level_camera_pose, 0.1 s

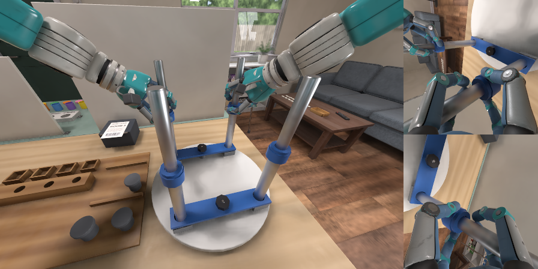R 92 158 391, -49 66 57, 24 -53 81, 30, tips 0 -31 123, 12 0 117, 0 12 117, -33 0 123. L -84 159 339, 70 64 32, -12 54 -83, 29, tips 0 30 123, 12 0 117, 0 -12 117, -34 0 123. Base. Head -8 36. Camera 1168, 0 59 81, 100 0 0
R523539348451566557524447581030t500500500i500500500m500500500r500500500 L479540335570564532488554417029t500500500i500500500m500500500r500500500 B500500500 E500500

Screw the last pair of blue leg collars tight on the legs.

R524539348465566567541447574015t500516495r523497492 L479539334573565520475554419014t500487494i499500500r523500492
